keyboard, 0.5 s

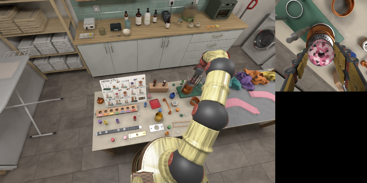R 523 870 680, 0 100 -1, -52 -1 -85, 53. Base. Camera 1895, 0 85 53, 100 0 0

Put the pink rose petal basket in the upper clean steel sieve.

> d2 f11 w1 x11
